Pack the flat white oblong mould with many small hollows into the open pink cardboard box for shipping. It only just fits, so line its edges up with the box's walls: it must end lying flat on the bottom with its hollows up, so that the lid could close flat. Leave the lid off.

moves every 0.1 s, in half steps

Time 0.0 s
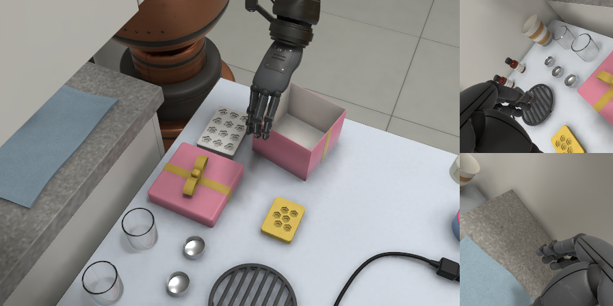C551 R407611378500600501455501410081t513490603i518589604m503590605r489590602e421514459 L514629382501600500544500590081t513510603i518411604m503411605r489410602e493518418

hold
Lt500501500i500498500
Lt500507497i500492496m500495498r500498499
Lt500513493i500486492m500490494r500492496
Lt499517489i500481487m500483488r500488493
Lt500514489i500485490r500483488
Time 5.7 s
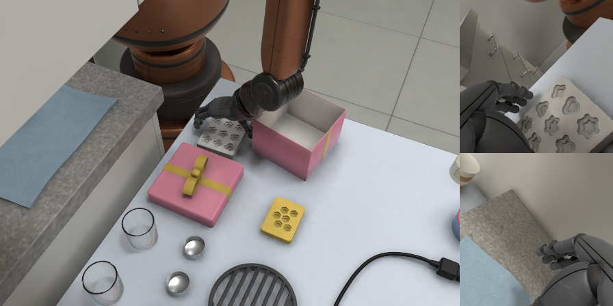C551 R407611378500600501456501410081t513490603i518589604m503590605r489590602e421514459 L497677414501600508592502460081t513517600i518405601m503403601r489404599e521559418

Lt500493502i500505502m500502501
Lt500499500i500501500m500500501
Lt500497501i500503501m500501500r500506503
Lt500501500i500501501m500504502r500504503
Lt500492504i500509503m500512503r500512502
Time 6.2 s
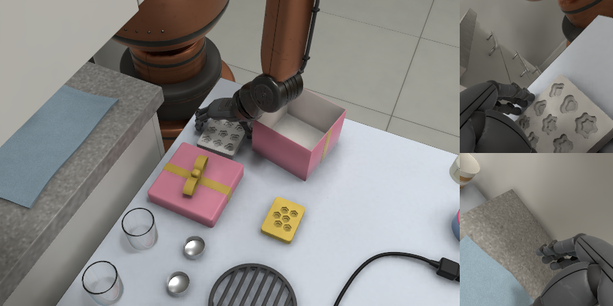C551 R407611378500600501456501410081t513490603i518589604m503590605r489590602e421514459 L497678414501600507592502460081t513513601i518409602m503406602r489408601e521560419

Lt500492504i500509503r500511501
Lt500491503i500508502m500509502r500506500
Lt500501499i500505501m500502500
Lt500495501i500508502m500502501r500502501
Lt500488502i500510501m500503500r500503501
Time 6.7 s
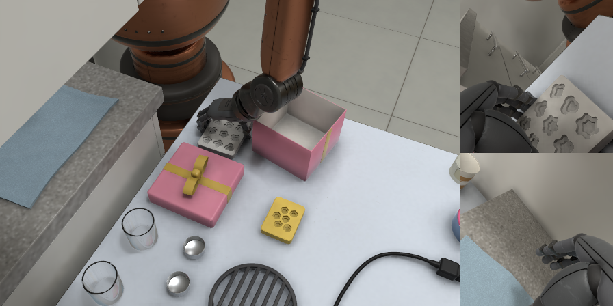C551 R407611378500600501456501410081t513490603i518589604m503590605r489590602e421514459 L497678414501600507592502460081t512510603i518417605m503416605r489416602e521560419

Lt500485503i500510502m500504501
Lt500485503i500509501m500504500r500501500
Lt500481504i500514501m500509500
Lr500502500
hold
L500496500
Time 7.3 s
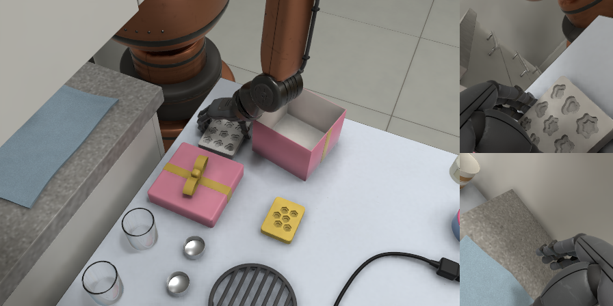C551 R407611378500600501456501410081t513490603i518589604m503590605r489590602e421514459 L497677414501600507592502460077t512509604i518420605m503419605r490418602e521559418

L500468500
L500436502
L500420502500492500500
L500418502500484500500e515420508
L500428500500474500500e522430515
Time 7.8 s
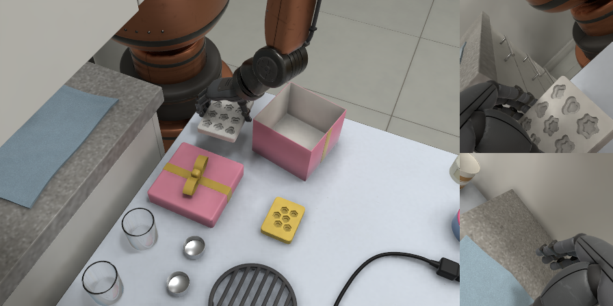C551 R407611378500600501456501410081t513490603i518589604m503590605r489590602e421514459 L497662414501600507594502465077t512509604i518420605m503419605r490418602e524544419

L500442500500466500500e531444522
L506450499500462500500e536450528
L512450498500460500500e534452530
L522456495500460502500e538462533
L533466490500462502500
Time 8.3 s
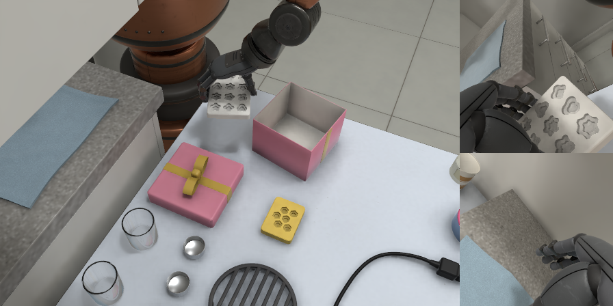C551 R407611378500600501456501410081t513490603i518589604m503590605r489590602e421514459 L500648413498600507600502500077t512509604i518420605m503419605r490418602e533530427

L541480487500462500500
L547490486500462500500
L549498488500462500500
L549502486500462500500
L549506486500462500500
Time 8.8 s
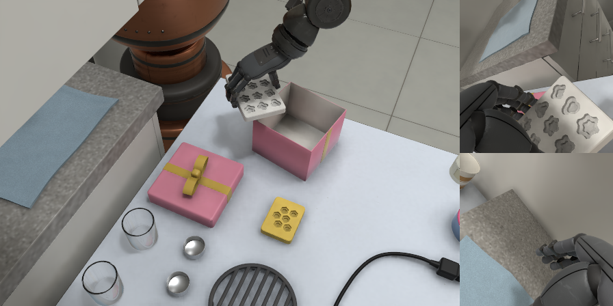C551 R407611378500600501456501410081t513490603i518589604m503590605r489590602e421514459 L512646409496600506594502535077t512509604i518420605m503419605r490418602e543528435

L549506486500462500500
L549504488500462500500t501482503i499511500m500506500r500502500
L549504486498462500500
L549504486498462500500
L549504488500462500500
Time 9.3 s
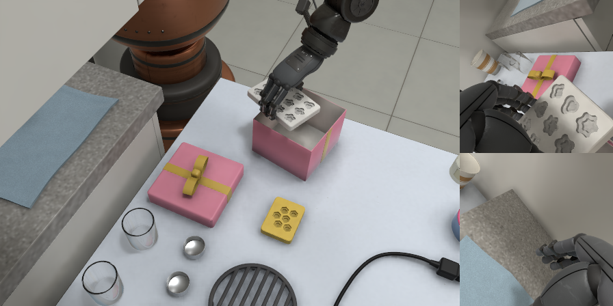C551 R407611378500600501456501410081t513490603i518589604m503590605r489590602e421514459 L525648405494600504575502566076t513508604i517419605m503419605r489418602e552531444

L547504488500468500500e517508520
L543504487500476500500t499483503i500512501r500502500
L525502493500486500500
L508500499
hold
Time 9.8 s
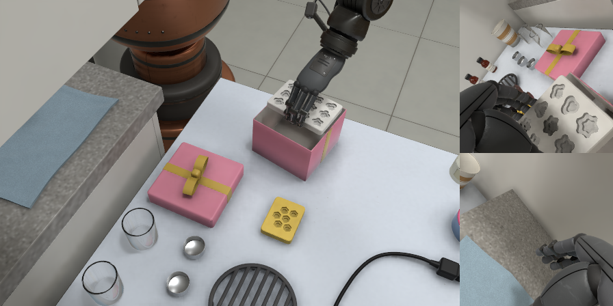C551 R407611378500600501456501410081t513490603i518589604m503590605r489590602e421514459 L534649403493600503562502579077t513509604i517420605m503419605r489419602e555532447

hold
L502498502
L506498501
hold
hold
hold
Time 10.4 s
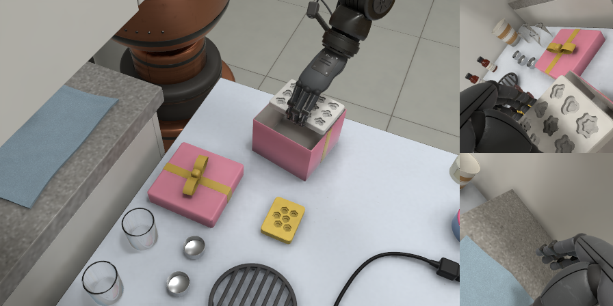C551 R407611378500600501456501410081t513490603i518589604m503590605r489590602e421514459 L535649403493600503562502579077t513509604i517420605m503419605r489419602e555532447

L493502505
L487508510t498483503
L491512509
L497516504
L500524500
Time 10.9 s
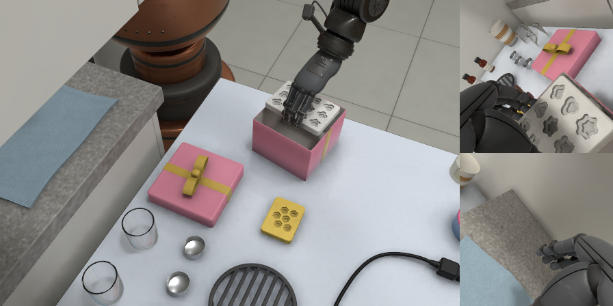C551 R407611378500600501456501410081t513490603i518589604m503590605r489590602e421514459 L533651405493600503562502579077t512509604i517420605m503419605r489419602e556535448

L500534500
L500546500
L500558500
L500564500
L500562500
